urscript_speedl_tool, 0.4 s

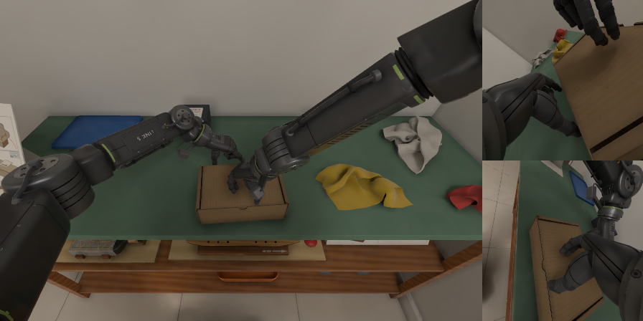R 11 449 316, 9 99 -8, -76 12 63, 57, tips 13 5 104, 20 74 105, 5 76 105, -8 33 55, -18 33 50. L -36 492 460, 18 98 1, -98 18 -5, 53, tips 13 6 104, 13 -84 105, 5 -37 63, -8 -34 56, -18 -33 51. Base. Head 0 46. Camera 547, 0 72 70, 100 0 0

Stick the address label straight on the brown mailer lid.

speedl(in_tool([-0.160, -0.053, -0.050, -0.32, 0.03, -0.70]), a=5) # right
rq_move(184) # right
set_thumb([0.000, 0.028, 0.000]) # right
set_index([0.000, -0.034, 0.000]) # right
set_middle([0.000, -0.030, 0.000]) # right
set_ring([0.000, 0.000, 0.000]) # right
set_little([0.000, 0.000, 0.000]) # right
speedl(in_tool([0.007, 0.117, -0.155, 0.43, -0.14, -0.45]), a=5) # left
rq_move(167) # left
set_thumb([0.000, -0.033, -0.001]) # left
set_index([0.000, 0.033, -0.001]) # left
set_middle([0.000, 0.000, 0.000]) # left
set_ring([0.000, 0.000, 0.000]) # left
set_little([0.000, 0.000, 0.000]) # left
set_base([0.000, 0.000, 0.000])
set_head([0.00, 0.00])
